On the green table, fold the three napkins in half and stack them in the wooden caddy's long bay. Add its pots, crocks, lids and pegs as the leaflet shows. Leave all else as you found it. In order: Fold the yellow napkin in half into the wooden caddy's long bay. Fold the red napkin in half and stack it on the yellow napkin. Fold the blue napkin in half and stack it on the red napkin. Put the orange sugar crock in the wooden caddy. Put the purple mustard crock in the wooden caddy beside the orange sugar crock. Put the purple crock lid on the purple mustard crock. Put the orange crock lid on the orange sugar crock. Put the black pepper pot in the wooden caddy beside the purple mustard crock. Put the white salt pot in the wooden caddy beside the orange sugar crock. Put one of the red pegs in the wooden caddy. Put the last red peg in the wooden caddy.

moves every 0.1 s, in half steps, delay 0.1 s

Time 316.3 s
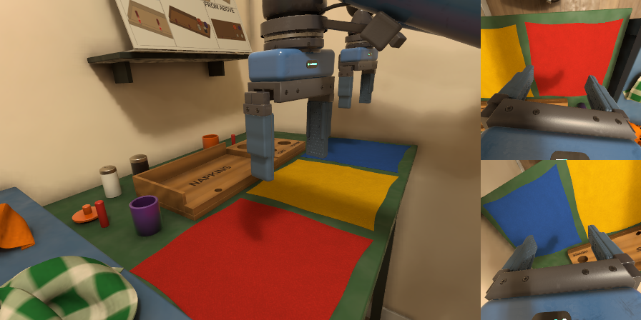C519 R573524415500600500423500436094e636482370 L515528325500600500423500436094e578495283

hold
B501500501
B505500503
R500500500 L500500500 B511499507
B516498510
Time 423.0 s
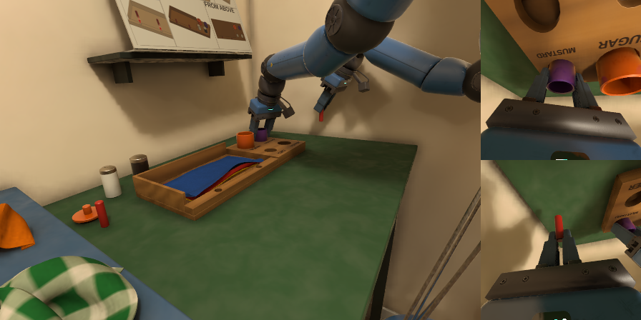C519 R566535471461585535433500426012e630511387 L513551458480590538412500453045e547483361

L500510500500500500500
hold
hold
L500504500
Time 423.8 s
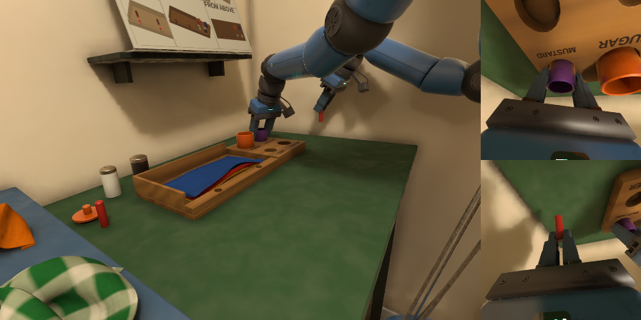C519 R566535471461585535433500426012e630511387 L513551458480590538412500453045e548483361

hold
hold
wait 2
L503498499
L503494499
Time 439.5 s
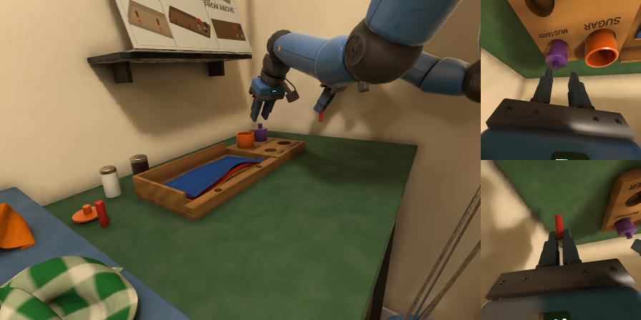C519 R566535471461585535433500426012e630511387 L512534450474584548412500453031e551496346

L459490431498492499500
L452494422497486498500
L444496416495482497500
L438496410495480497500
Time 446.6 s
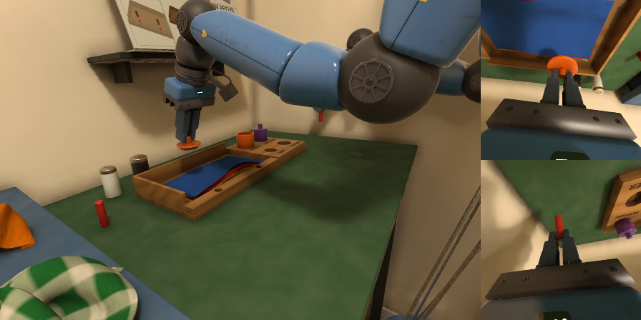C519 R566535471462585535433500426012e630511387 L469533391472593525433500426012e540503323

L562498574500514500500
L558498572500514500500
L555498570501512498500
L550498570503512499500
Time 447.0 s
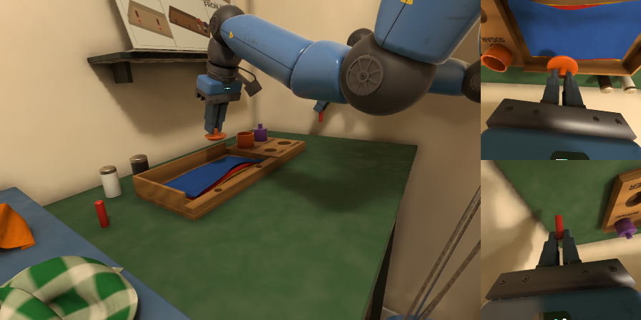C519 R566535471462585535433500426012e630511387 L484533409475593527425499434012e543502331

L547500575502514501500
L545502578500514500500
L540504580500514500500
L534504579500514500500
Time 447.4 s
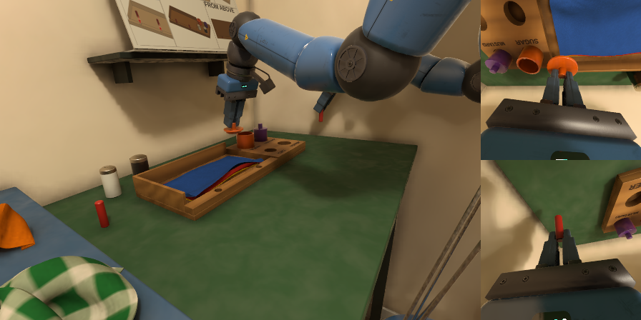C519 R566535471462585535433500426012e630511387 L494533426478593530418499442012e544498340

L529504571501512498500
L526504560503510499500
L517506544502506501500
L509506528500504500500
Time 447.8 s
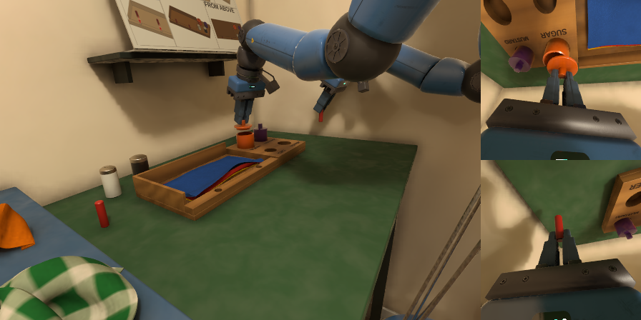C519 R566535471461585535433500426012e630511387 L500535439480593532415500448012e544493347

L506510515
L502512508
L501510503
L499504502
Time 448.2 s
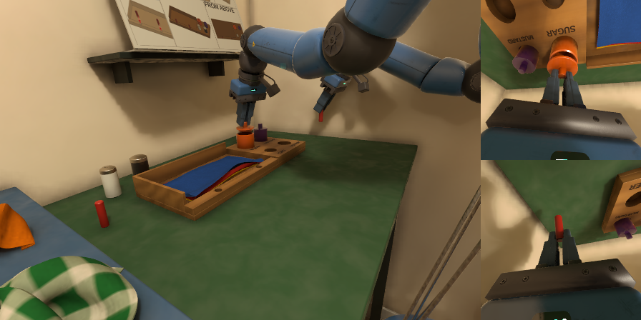C519 R566535471461585535433500426012e630511387 L500537442481593532414500449012e544491350

hold
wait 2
L499500497
L499502497
L501504498
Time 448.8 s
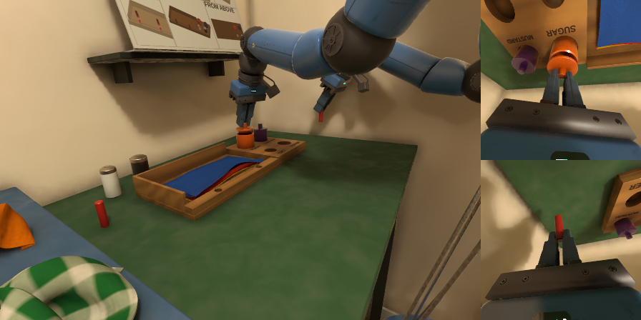C519 R566535471461585535433500426012e630511387 L500537442481593532414500449012e544491350

L501504498
L501506498
L500508500
L500508500
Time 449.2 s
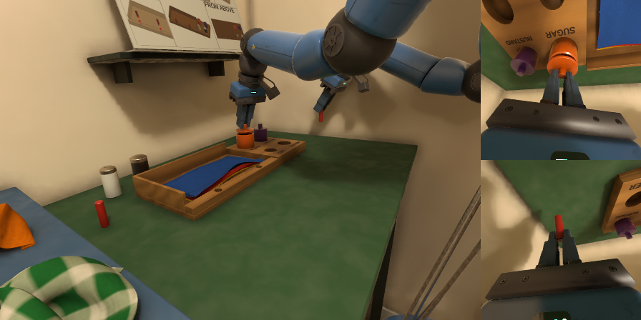C519 R566535471461585535433500426012e630511387 L500539442481593532414500449012e544491350

L500506500
L500508500
L500510500
L500508500
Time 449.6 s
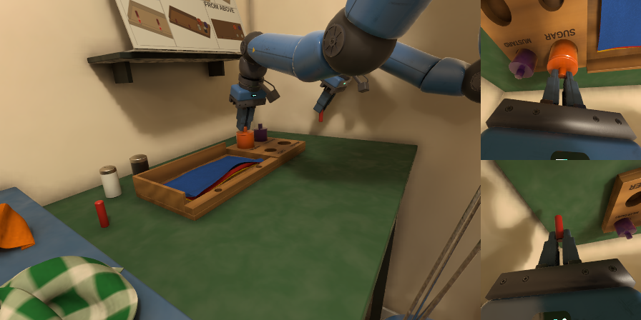C519 R566535471461585535433500426012e630511387 L500541442481593532414500449012e544491350

L501510498
L501512498
L500514500
hold
hold
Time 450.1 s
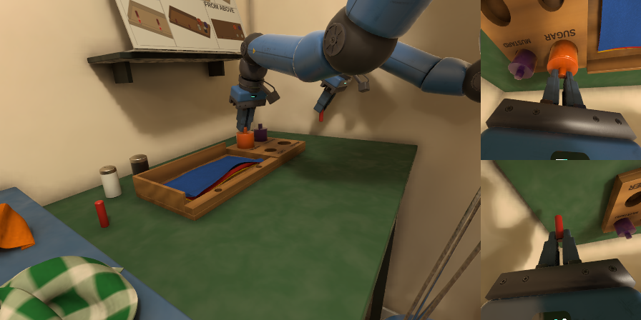C519 R566535471461585535433500426012e630511387 L500541442481593532414500449012e544491350

L499506497
L499500497500500500518
hold
hold
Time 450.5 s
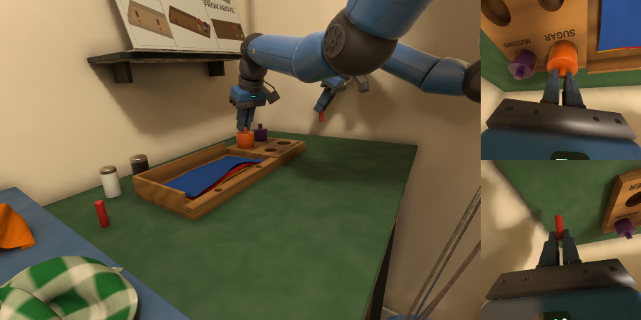C519 R566535471461585535433500426012e630511387 L500541442481593532414500449012e544491350

hold
hold
hold
hold
